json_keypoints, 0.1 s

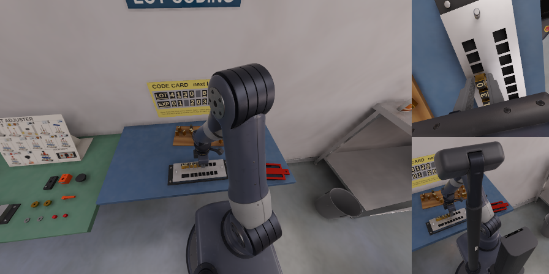R 381 121 49, -1 0 -100, -100 1 1, 24. Base. Head -6 50. Camera 18 146 713, 63 -7 -77, -11 -99 0
{"arm": {"points": [382.2, 120.7, 169.3, 403.4, 120.8, 49.1, 359.2, 121.4, 49.5]}, "base": [0.0, 0.0, 0.000], "head": [-0.109, 0.879]}

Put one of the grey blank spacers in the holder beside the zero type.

{"arm": {"points": [385.4, 120.2, 189.9, 407.5, 120.8, 69.9, 363.4, 119.9, 69.9]}}
